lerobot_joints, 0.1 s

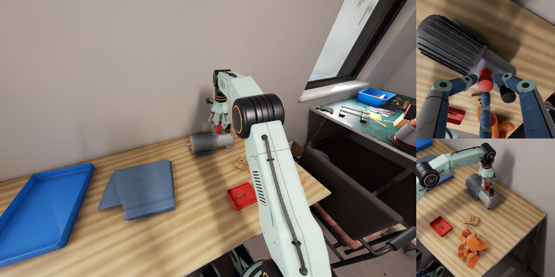R joints 25 36 52 5 82 82, 557 -246 164, 0 0 -100, -30 -95 0, 32, tips 0 -24 146, 21 12 147, -20 12 146. Torso joints 148. Base. Head -34 40. Camera 54 163 608, 64 -42 -64, -55 -83 0
{"j1.pos": 24.6, "j2.pos": 35.5, "j3.pos": 52.1, "j4.pos": 5.0, "j5.pos": 82.1, "j6.pos": 82.4, "grip.pos": 22, "thumb_x.pos": 0.0, "thumb_y.pos": -24.2, "thumb_z.pos": 146.5, "index_x.pos": 20.7, "index_y.pos": 12.1, "index_z.pos": 146.8, "middle_x.pos": -20.5, "middle_y.pos": 11.8, "middle_z.pos": 146.4, "t1.pos": 148.3, "forward.pos": 0.0, "left.pos": 0.0, "turn_left.pos": 0.0, "pan.pos": -33.6, "tilt.pos": 40.0}

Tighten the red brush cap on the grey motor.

{"j1.pos": 24.6, "j2.pos": 35.6, "j3.pos": 51.9, "j4.pos": 4.9, "j5.pos": 82.2, "j6.pos": 55.0, "grip.pos": 23, "thumb_x.pos": 0.0, "thumb_y.pos": -23.8, "thumb_z.pos": 146.9, "index_x.pos": 20.8, "index_y.pos": 12.1, "index_z.pos": 146.7, "middle_x.pos": -19.9, "middle_y.pos": 12.1, "middle_z.pos": 146.4, "t1.pos": 148.3, "forward.pos": 0.0, "left.pos": 0.0, "turn_left.pos": 0.0, "pan.pos": -33.6, "tilt.pos": 40.0}
